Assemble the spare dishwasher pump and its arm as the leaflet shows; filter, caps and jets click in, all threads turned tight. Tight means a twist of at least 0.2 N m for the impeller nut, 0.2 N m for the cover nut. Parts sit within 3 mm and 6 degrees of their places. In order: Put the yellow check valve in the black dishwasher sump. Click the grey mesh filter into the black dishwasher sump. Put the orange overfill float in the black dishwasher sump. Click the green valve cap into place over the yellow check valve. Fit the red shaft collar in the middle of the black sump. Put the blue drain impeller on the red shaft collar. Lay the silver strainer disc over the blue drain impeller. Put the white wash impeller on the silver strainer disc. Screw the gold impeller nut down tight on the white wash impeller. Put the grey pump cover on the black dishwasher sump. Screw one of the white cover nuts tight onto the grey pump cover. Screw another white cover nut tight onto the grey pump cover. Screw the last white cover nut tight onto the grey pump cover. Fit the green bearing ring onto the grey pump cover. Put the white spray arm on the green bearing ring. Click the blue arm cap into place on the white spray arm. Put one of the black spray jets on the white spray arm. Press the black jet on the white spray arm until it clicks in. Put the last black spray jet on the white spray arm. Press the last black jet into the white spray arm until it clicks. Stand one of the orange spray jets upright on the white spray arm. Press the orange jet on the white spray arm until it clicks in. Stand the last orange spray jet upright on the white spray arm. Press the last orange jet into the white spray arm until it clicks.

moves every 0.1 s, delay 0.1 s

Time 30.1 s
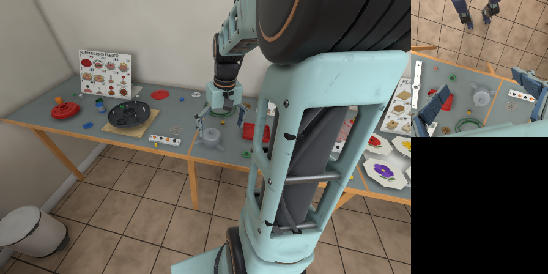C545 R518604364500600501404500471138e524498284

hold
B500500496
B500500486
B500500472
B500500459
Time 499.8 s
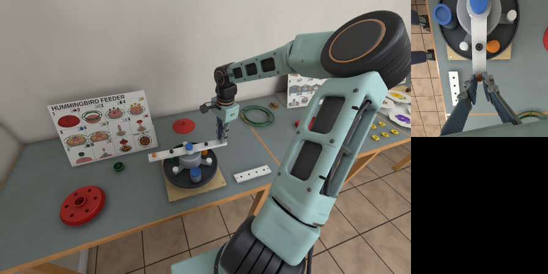C545 R522630382500600501447499585014e563522314

hold
hold
R499500500
R499499501
R500498501
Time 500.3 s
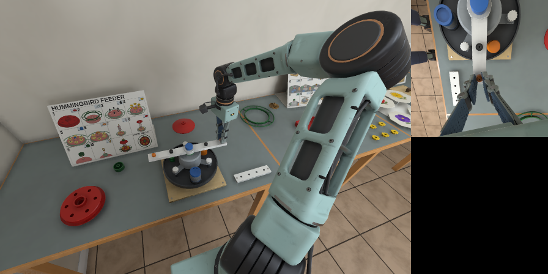C545 R522630382500600500447500585014e563522315

R500498500
hold
R500499500
hold
hold
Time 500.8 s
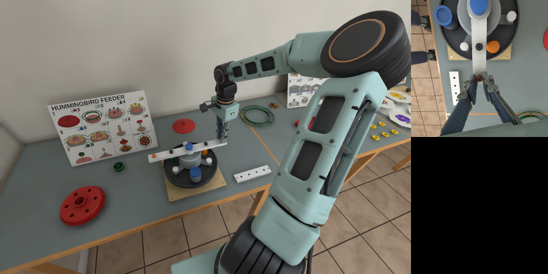C545 R522630382500600500447500585014e563522314

hold
R501500500500500500531
hold
hold
hold
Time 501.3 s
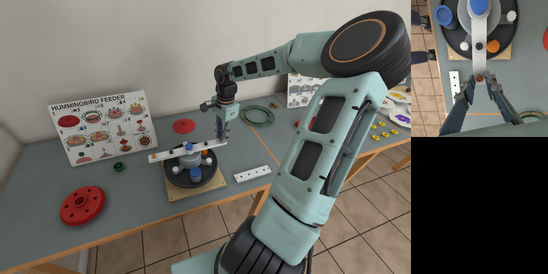C545 R522629382500600500447500585031e563522314

hold
hold
R500499500
R500493500
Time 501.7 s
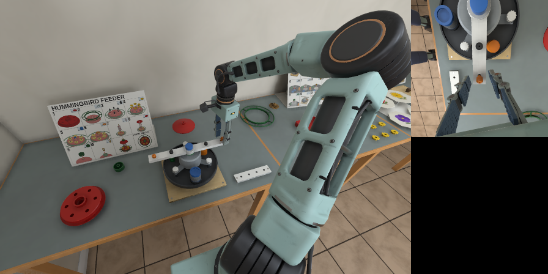C545 R522629382500600500447500585046e563522314

R500487499501500501500
R501486498504500503500
R502489496508500505500
R503494495512500508500
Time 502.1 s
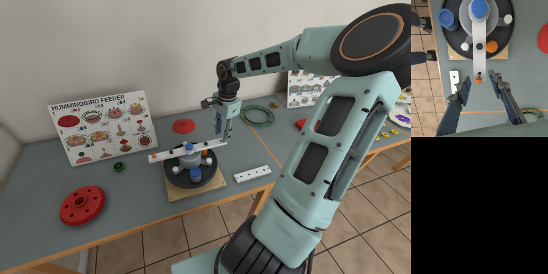C545 R522625381497600504447495585046e564519310

R504499494514500510500
R505502493515500510500
R504502493515500510500
R503503494515500511500
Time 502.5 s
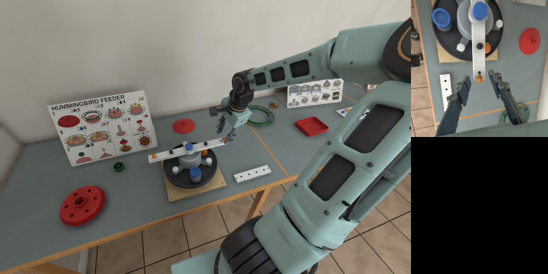C545 R524624379484595526450470581046e569514295

R505503495516500511500
R505504494516500510500
R503504494515500510500
R503505495515500510500
